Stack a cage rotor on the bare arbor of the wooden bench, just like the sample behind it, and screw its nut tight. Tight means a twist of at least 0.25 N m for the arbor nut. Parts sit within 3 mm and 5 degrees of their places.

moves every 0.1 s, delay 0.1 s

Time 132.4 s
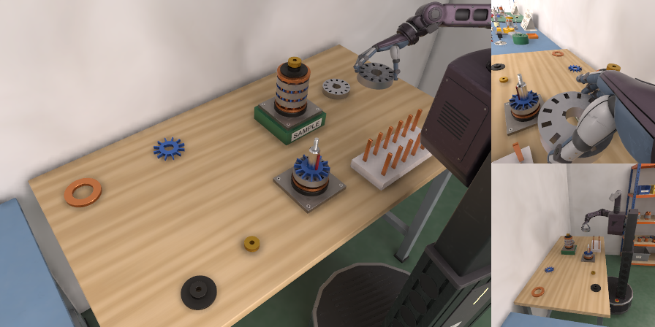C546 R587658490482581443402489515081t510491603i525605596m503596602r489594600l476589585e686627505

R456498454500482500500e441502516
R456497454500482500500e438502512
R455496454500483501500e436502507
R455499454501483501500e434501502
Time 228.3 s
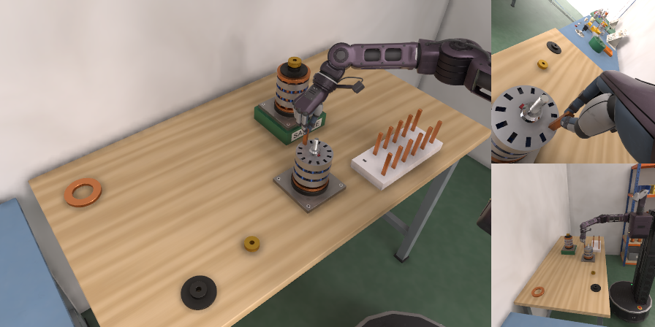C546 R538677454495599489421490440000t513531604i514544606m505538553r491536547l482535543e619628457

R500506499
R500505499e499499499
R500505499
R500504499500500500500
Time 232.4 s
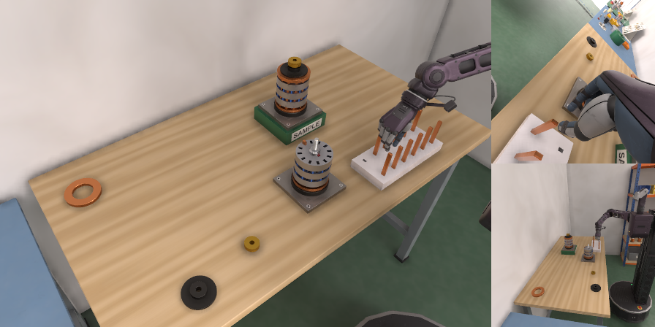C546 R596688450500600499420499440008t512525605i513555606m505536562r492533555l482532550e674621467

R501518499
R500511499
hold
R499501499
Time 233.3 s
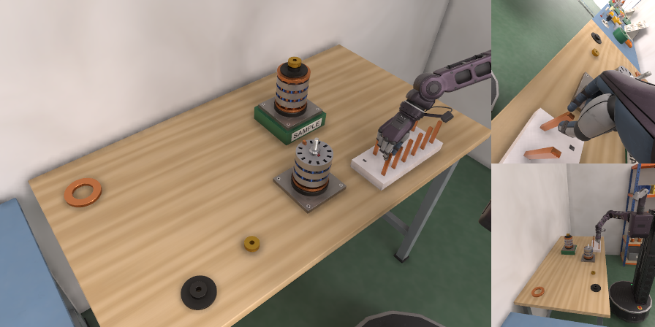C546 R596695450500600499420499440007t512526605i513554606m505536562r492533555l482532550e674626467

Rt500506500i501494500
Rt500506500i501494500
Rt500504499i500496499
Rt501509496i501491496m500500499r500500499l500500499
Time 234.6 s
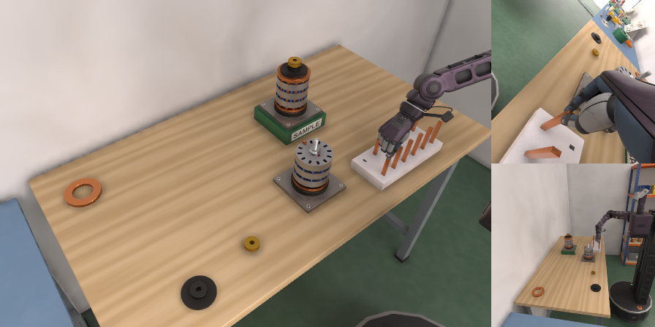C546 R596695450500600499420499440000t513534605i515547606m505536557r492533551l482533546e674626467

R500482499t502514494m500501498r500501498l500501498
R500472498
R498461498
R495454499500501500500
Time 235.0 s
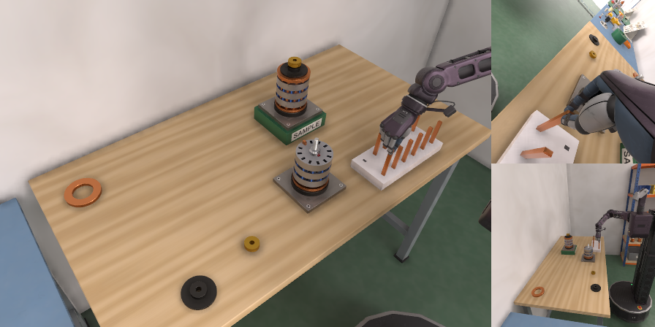C546 R596689450500600500420499440000t513534604i515547606m505537554r492534548l482534543e676623466

R488451500500503500500t503514495r500501499l500501500e496477500
R480451501500506500500e489475501
R473453502499508500500e483473501
R469456503499509500500e479477501
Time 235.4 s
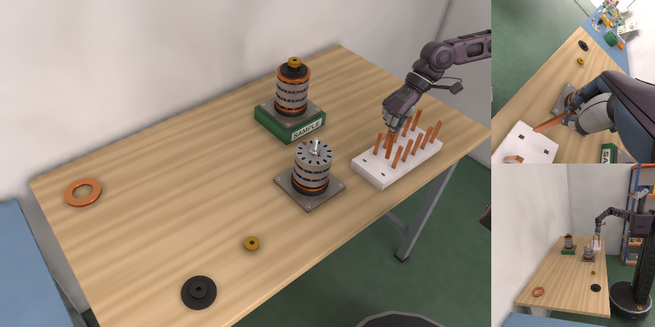C546 R592671450499600500418499443000t513534604i515547606m505537553r492535547l482535543e675615466

R464463504499511501500m500500499r499501500e474481501
R458475504500513501500e468484501
R451487505500514502500e461486500
R446495505500515502500
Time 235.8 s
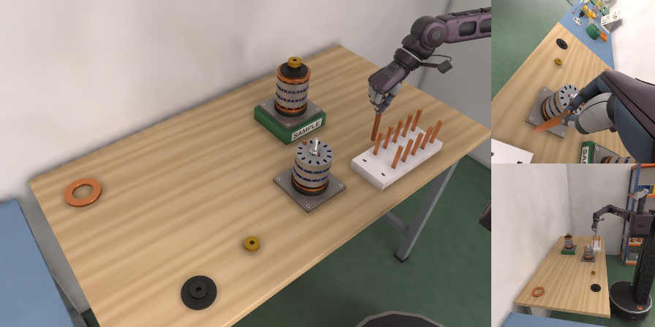C546 R579657452499600498410498456000t513534604i515547606m505537553r491536547l482535543e665607467

R445499506500516502500
R445500506500517502500
R449501506500516502500t504514494
R453503505500515502500
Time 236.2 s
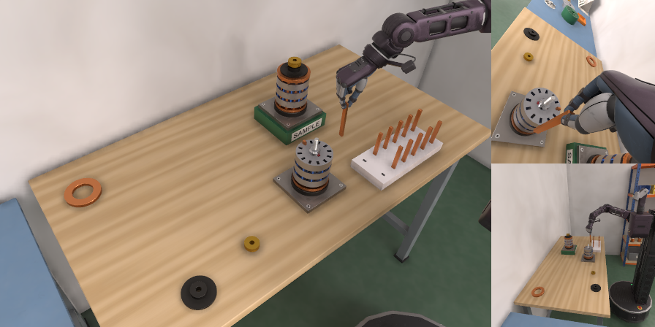C546 R558655454497600498403497476000t513534604i515547606m505537552r491536547l482535543e647603465

R464507503501511502500e467497490
R478512501501507501500
R490513500
R497513500
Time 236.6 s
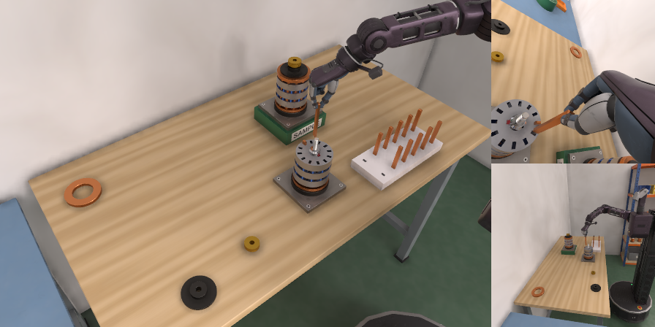C546 R543658456495600499401495491000t514534604i515547606m505537552r491536547l482535543e633602461

R499509499
R500504499
hold
hold
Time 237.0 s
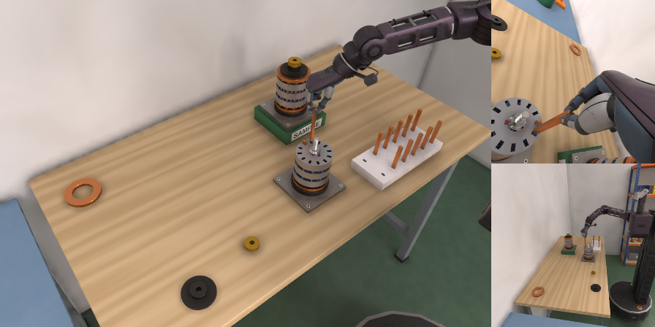C546 R542661456495600499400495492000t514534604i515547606m505537552r491536547l482535543e632604461

hold
R501500500
R501501501500501500500
R501502501
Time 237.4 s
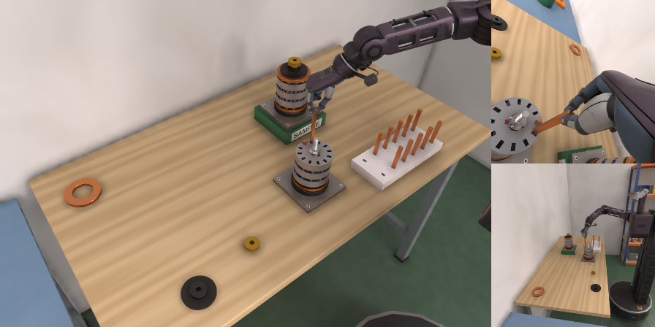C546 R542661456495600499400495492000t514534604i515547606m505537552r491536547l482535543e632604462

R500502500t505514495
R500503499
R500503498
hold
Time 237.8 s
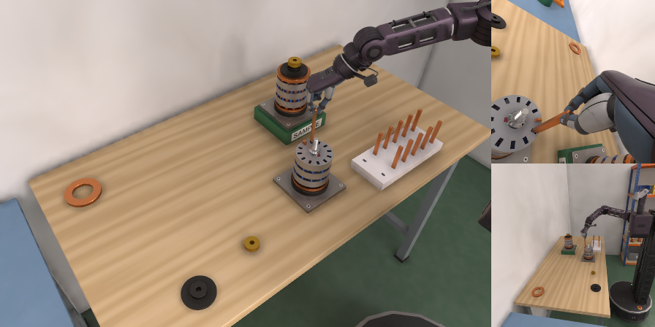C546 R542663457495600499400495492000t515534604i515547606m505537552r491536547l482535543e632605462

R500502498
hold
R500503498t501514495
R500499499
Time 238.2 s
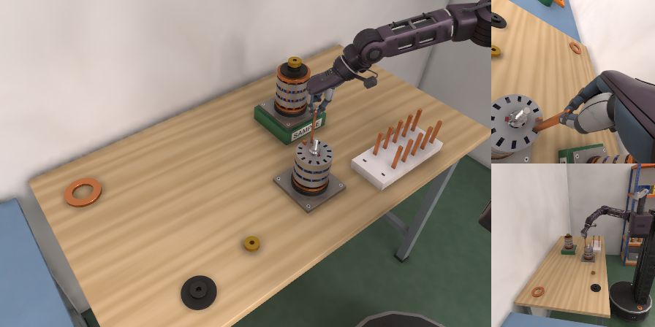C546 R542663457495600499400495492000t516534605i515547605m505537552r491536547l482535543e632605462

hold
R499499499
hold
hold
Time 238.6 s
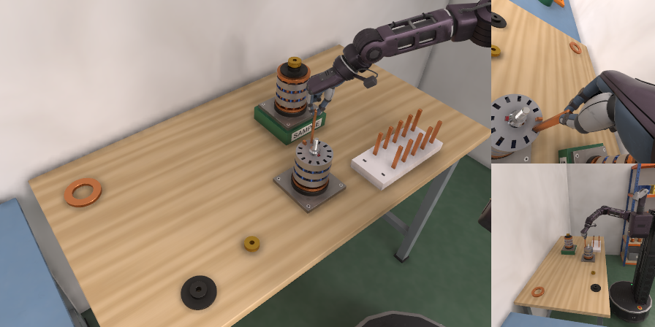C546 R542663457495600499400495492000t516534605i515547605m505537552r491536547l482535543e632606462

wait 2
R500498498
R500496498
R500494498
R500495498
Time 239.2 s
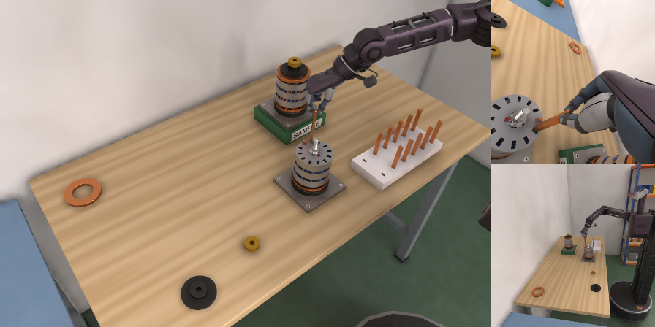C546 R542663457495600499400495492000t516534605i515547605m505537552r491536547l482535543e632605462

R500497499
R500498499
hold
hold
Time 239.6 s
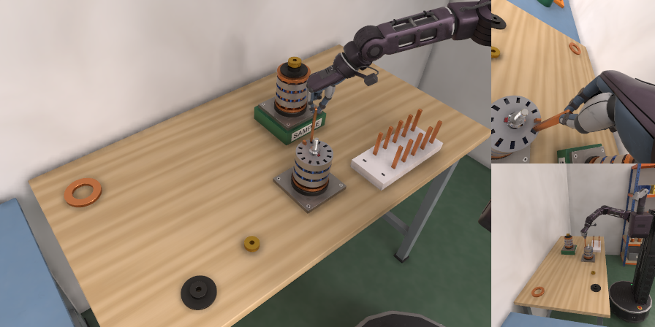C546 R542662457495600499400495492000t516534605i515547605m505537552r491536547l482535543e633605462

hold
hold
R500500499
R501501500t501514494
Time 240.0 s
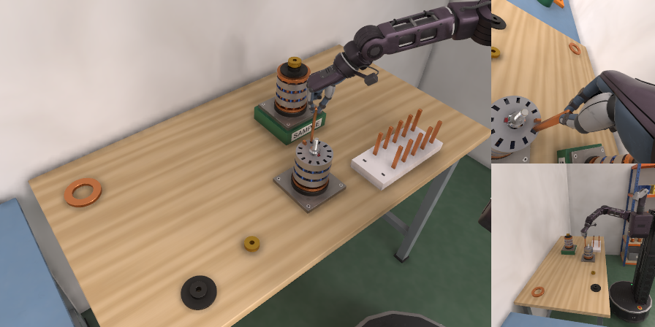C546 R542662457495600499400495492000t516534605i515547605m505537552r491536547l482535543e633605462

R501501500
R501502500
R500502499
R500503498
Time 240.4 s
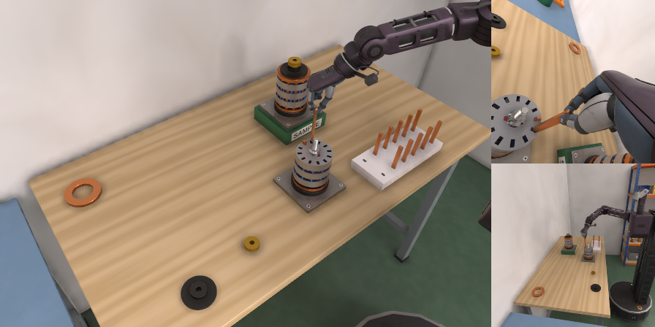C546 R543662458495600499400495492000t515534604i515547605m505537552r491536547l482535543e633605462

R500502498
R500502498
R500502498
hold
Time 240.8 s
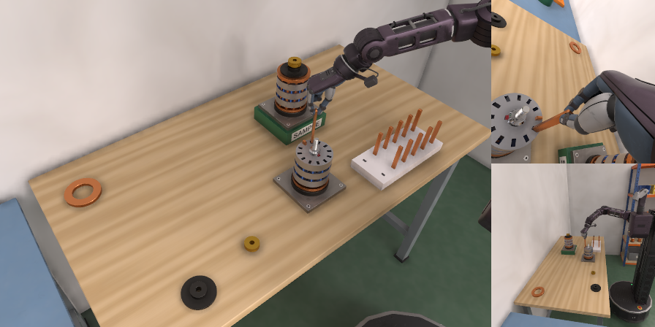C546 R543663458495600499400495492000t515534604i515547605m505537552r491536547l482535543e633606462

R499502498501498500500
R499502497502497500500
R499502497t500514495i501485494
hold
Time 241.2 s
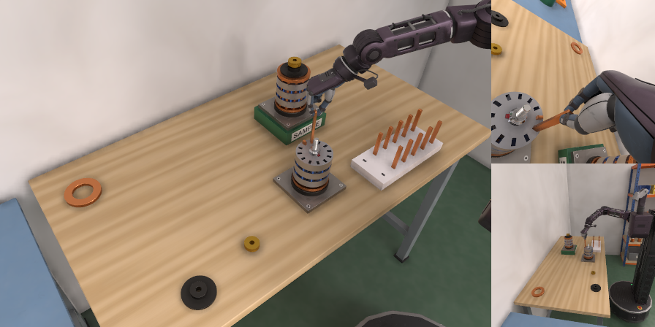C546 R543665457495600500401495490000t515534604i515547605m505537552r491536547l482535543e633607462

R500500498500499500500
hold
hold
hold
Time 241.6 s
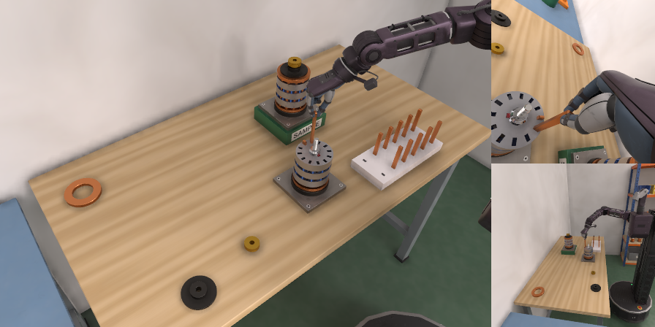C546 R543665457495600500401495489000t514534605i516547606m505537552r491536547l482535543e633607462

R499503498501498499500
R498509497503496498500
R498516496503495498500
R499521496503496499500
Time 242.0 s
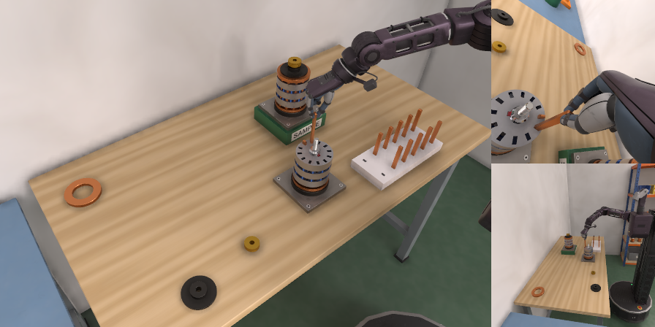C546 R542667457496600501401496486000t514534605i516547606m505537552r491536547l482535543e632608462

R500527497
R500529498e494514500
R499528499e493513499
R499524499
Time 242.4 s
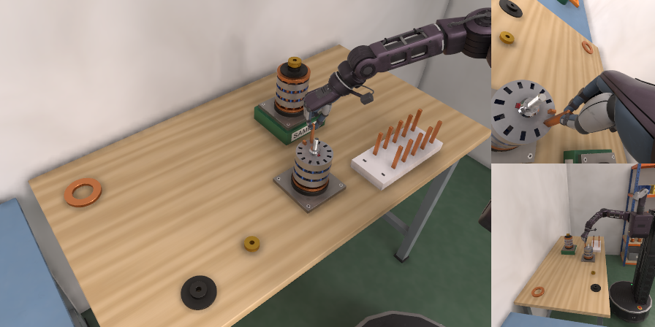C546 R542676456497600504402497483000t514533605i516547606m505537552r491536547l482535543e630613462

R500519499
R500512499500500500500
R500506499
hold
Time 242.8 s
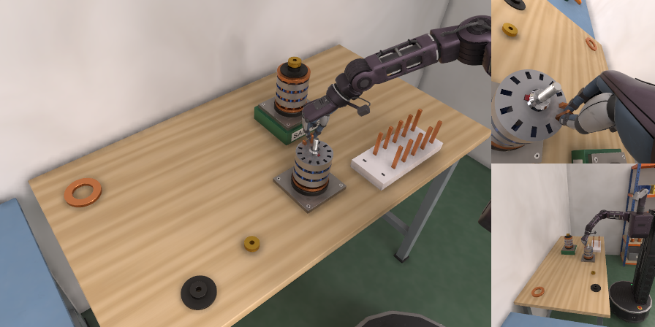C546 R542684456497600504402497483000t515533605i516547606m505537552r491536547l482535543e628617462

hold
hold
Rt501507497i500493497
Rt501500500i500499500
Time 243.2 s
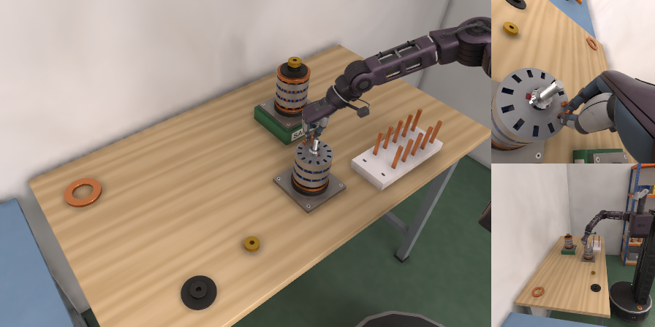C546 R542685456497600503402498483000t515533605i516547606m505537552r491536547l482535543e628618462

R500498499t500498500i500502500
Rt499496500i500504500
Rt499492499i500508499m500499502r500500501l500500501
Rt498493500i498506500m500500505r500499504l501498503
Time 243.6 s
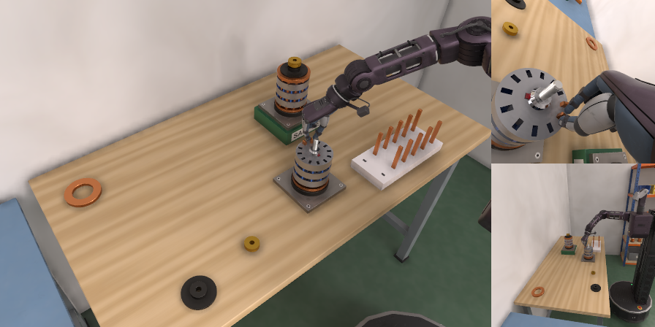C546 R542684457497600503402498483001t515530605i515550606m505537552r491536547l482535543e628618462

Rm500500506r500499503l500499503
Rm500500505r500499505l501498504
Rt499500500m500500502r500499504l500499503
R500497499i499499500m500500502r500499504l501499503
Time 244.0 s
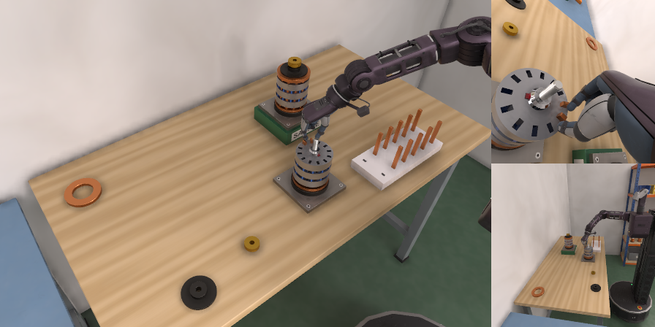C546 R542684457497600503402498483010t513524605i514555606m505537559r491534552l482533547e628618462

R500492499m500500502r500500502
R500484498
R503479499500499500500m500500502l500500501
R510477501500497500500
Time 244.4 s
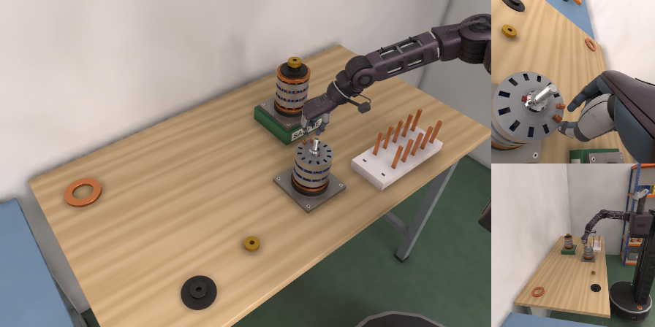C546 R542680457497600503402498483009t513524605i513554606m505537561r491534555l482533550e629616462

R522484505500494499500
R537496508499491499500m500500501e534503511
R547507511499488499500e542511512
R553512513499486499500e547514510
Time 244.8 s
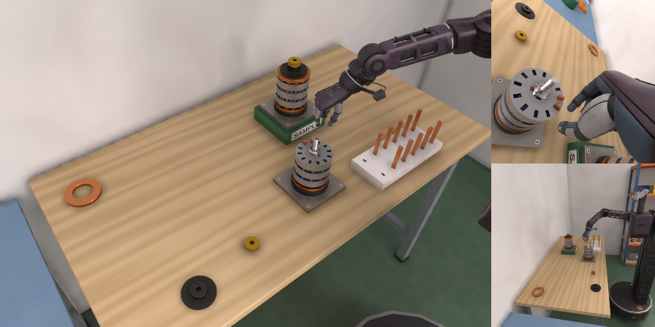C546 R553676459497600503403498474009t513524605i513554606m505537562r491534555l482533550e637614465

R553513513499486498500
R554514512499486498500
R553513512499486498500
R554514513499486498500
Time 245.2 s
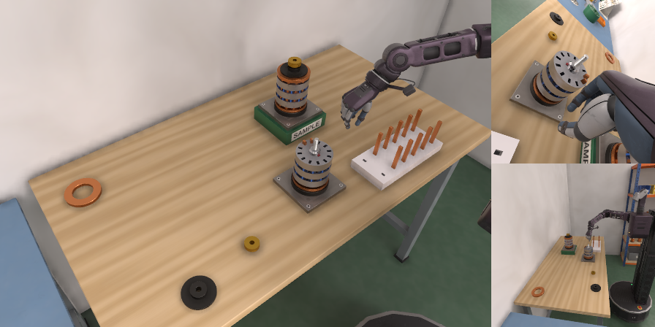C546 R573681465498600502410499456009t513524605i513554606m505537562r491534555l482533550e655620468

R549514512499487498500e534512497
R542516510499489499500e525509497
R530518507499492499500
R517521503500495499500
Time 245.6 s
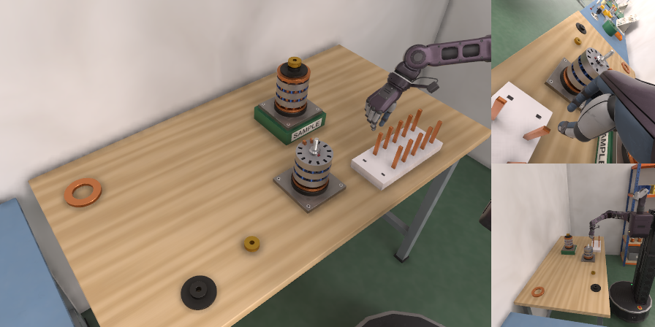C546 R592687470499600500418500442009t513524605i513554606m505537562r491534555l482533550e669625468

R506520500
R501517499
R500510499
R500504499
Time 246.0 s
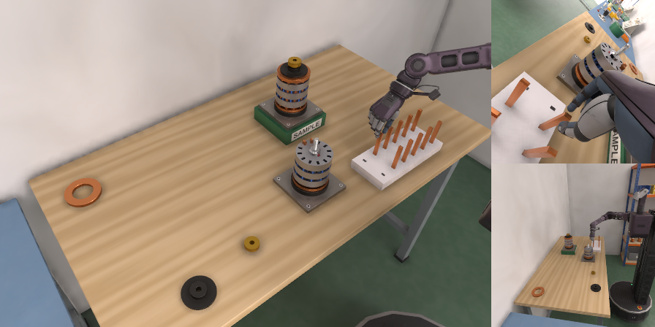C546 R595694471500600500420500440009t513524605i513554606m505537562r491534555l482533550e671629467

hold
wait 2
Rt500506500i501493500
hold
Rt500506500i501493500
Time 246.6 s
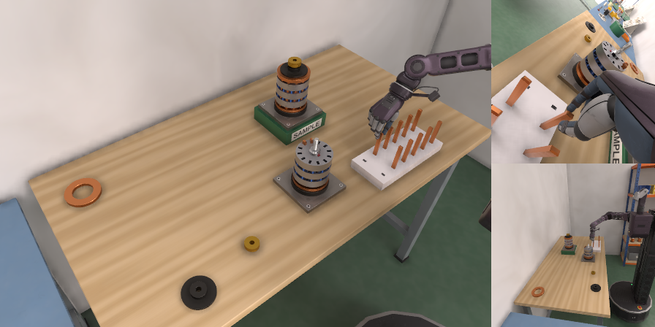C546 R595695471500600500420500440004t513527605i513551606m505537562r491534555l482533550e670630467

Rt500505499i501493499
Rt500505500i501494499
Rt500503499i500496499
Rt501509497i501491497m500500499r500500499l500500499
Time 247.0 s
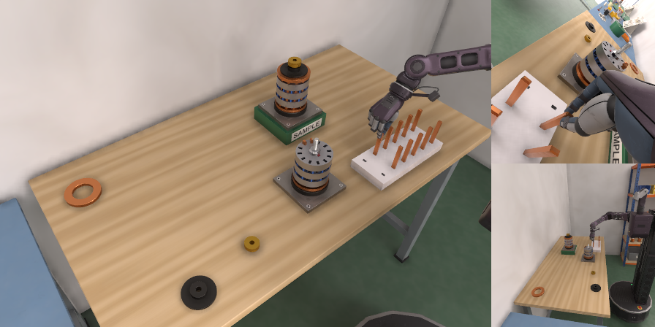C546 R595695471500600500420500440000t513531605i514546606m505537562r491534555l482533550e670630467

Rt501514494i502486494m500500497r500500497l501500498
Rt502515494i503485493
Rt502515494i503485493m500500497l501500498
Ri503485494m500500497r500500498l501500498
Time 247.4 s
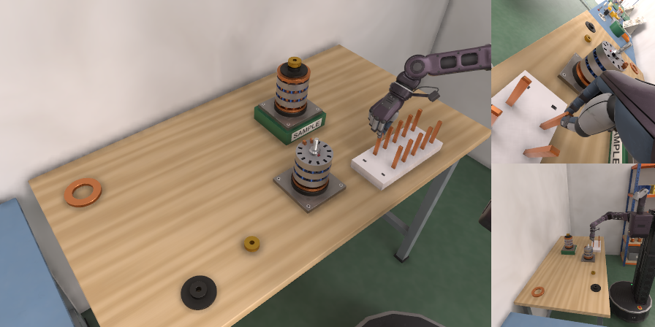C546 R595695471500600500420500440000t513532604i515545605m505537560r491534553l483533548e670630467

Rr500500498
Rm500500497r500500498l500500498
R500498499
R500493499m500500497r500500498l500500498
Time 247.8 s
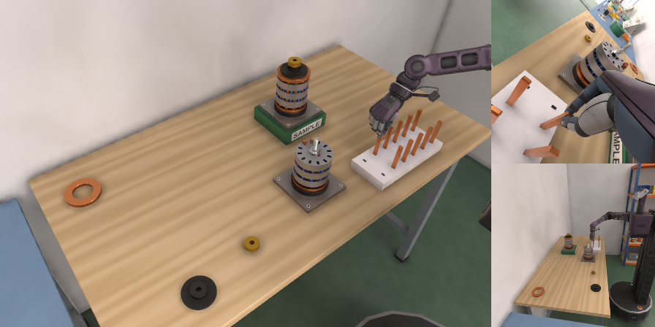C546 R595695471500600500420500440000t513532604i514545606m505537556r492534551l483533546e670630467

R500485499
R499473498
R498463498500501500500m500501498r500501498l500501499e506481500
R492460497500505500500e502478501
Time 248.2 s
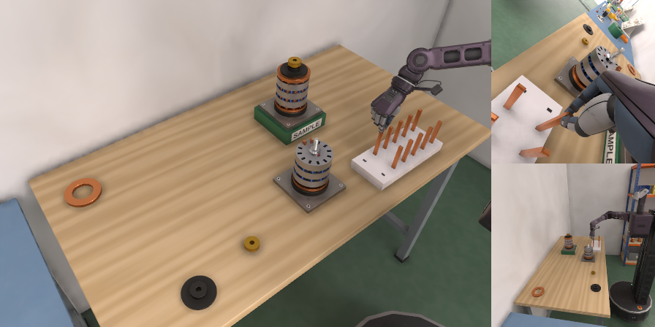C546 R594688471500600500420500440000t513532604i514545606m506537554r492534549l482533544e672628467

R485464494499510500500
R473475490499517500500
R464483487499523501500
R457481486500528502500
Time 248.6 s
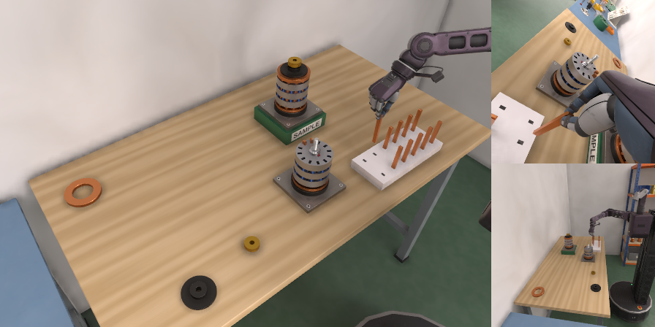C546 R587676468500600499411500454000t513532604i514545606m506538552r492535548l482534544e671620467

R455472485500529502500
R455464484500530502500e469460497
R455462483500530502500e464456493
R455464484500531502500
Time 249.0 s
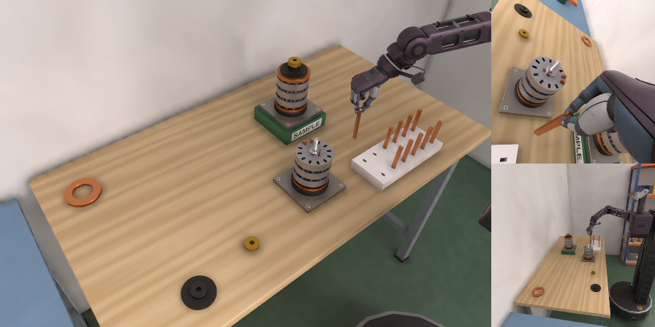C546 R570665463498600500400498491000t513532604i514545606m506538552r492535548l482534544e661610467

R455471484500530502500
R458482486500529502500
R462494487500526502500
R472505490500519502500
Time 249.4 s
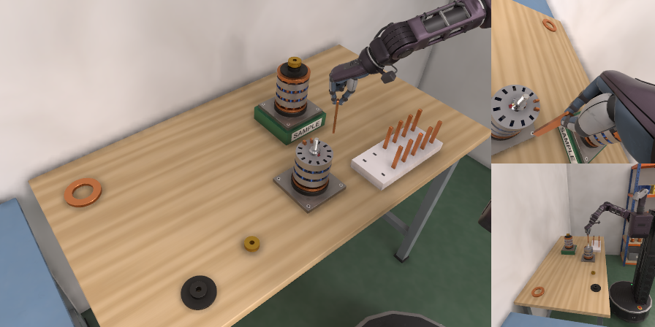C546 R554656458496600501405496530000t513532604i514545606m506538552r492535548l482534544e644596463

R484512493500511501500
R494514497500505501500
R499511498
R500507498
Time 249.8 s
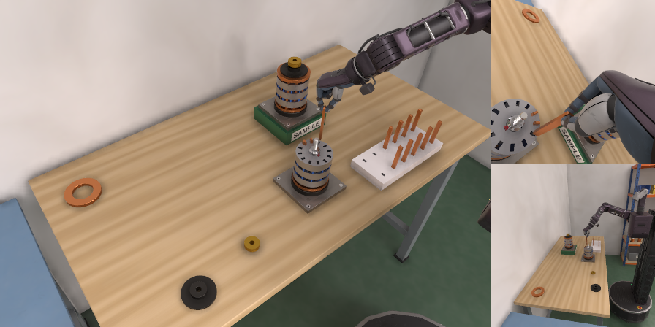C546 R547660456495600501410495543000t513532604i514545606m506538552r492535548l482534544e634597460

hold
hold
hold
hold
R500500499
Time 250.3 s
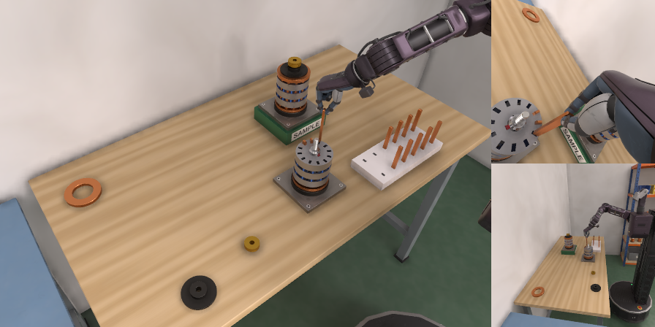C546 R547661455494600501410494543000t513532604i514545606m506538552r492535548l482534544e634599461

R499501499
R498502499
R498503499
R499503499
R500502498e498498499
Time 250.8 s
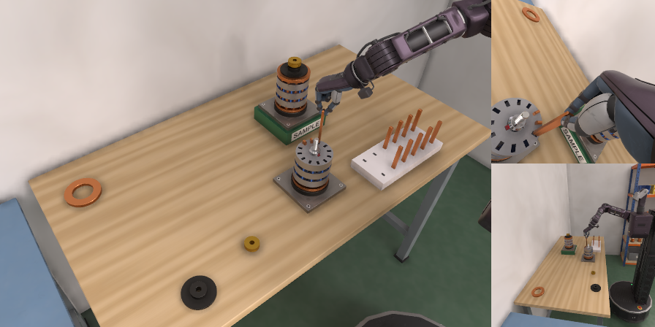C546 R547662456495600501410494543000t513532604i514545606m506538552r492535548l482534544e633599461

R500502498
R500502498
R500503498500501500500
R501503498
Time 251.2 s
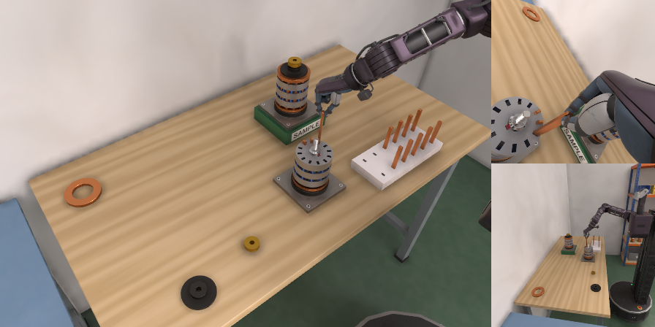C546 R547664456494600501410494543000t513532604i514545606m506538552r492535548l482534544e633599460

hold
R500501499
hold
hold
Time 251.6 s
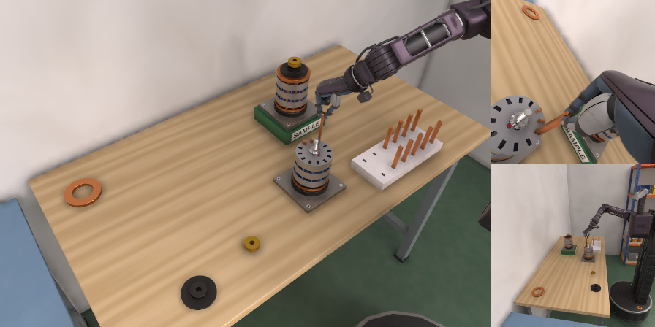C546 R547665456494600501410494544000t513532604i514545606m506538552r492535548l482534544e633600461

R500499498
R500500498
R500503498501501501500
R500508497
R501515497502502501500
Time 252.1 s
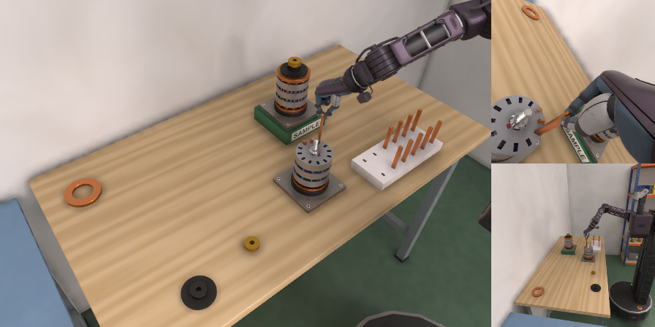C546 R547665456494600502410494544000t513532604i514545606m506538552r492535548l482534544e633600461

R501521497
R500526498501501501500
R500528498
R500528499e494518501
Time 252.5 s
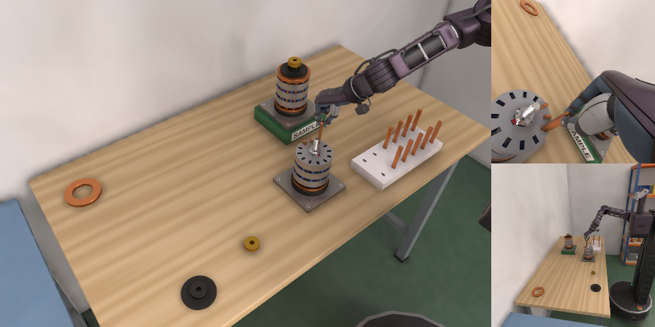C546 R547673455493600504411492545000t513532604i514545606m506538552r492535548l482534544e632606462

R500525499
R500518499
R500512498
R500506498
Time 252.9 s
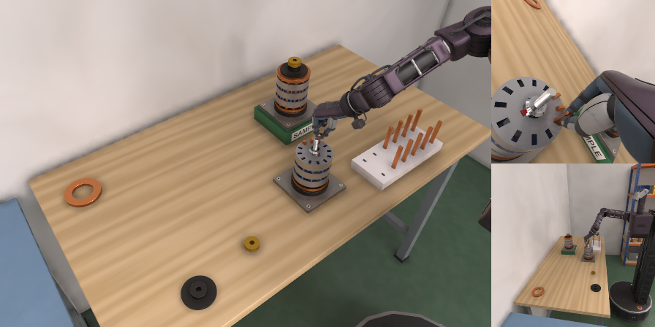C546 R547683455493600503411492545000t513532604i514545606m506538552r492535548l482534544e630612462

hold
hold
hold
Rt501507498i501492497
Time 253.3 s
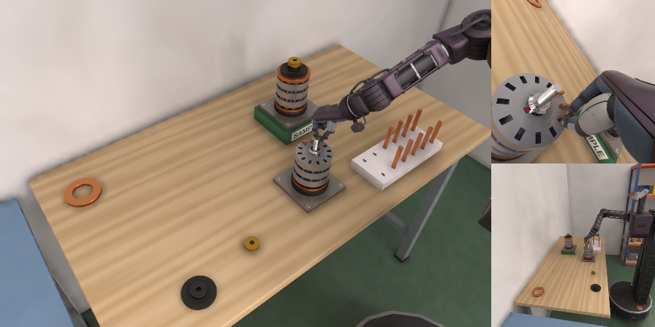C546 R547684455493600503411492545000t513532604i514545606m506538552r492535548l482534544e630614462

R500498499t500499500i500499500
R500496499t500498500i500502500
R500494498t500496500i500504500
R500487498t500493500i499509499m500500502r500500502l500500501
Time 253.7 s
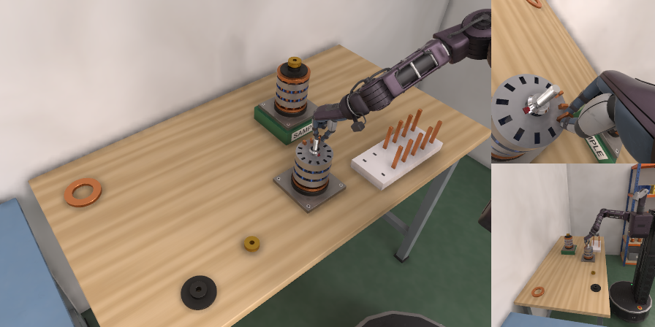C546 R547684455493600503411492546000t512529604i514547606m506538552r492535548l482534544e630613462

R501481498500499500500i499509499m500497504r500498503l500500503
R509478499500495499500t500497500i499505500m500500505r500499505l500499502
R519480499500489499500m500498505r500500503l500499504
R535491500500480498500m500501506r500500502e536482507
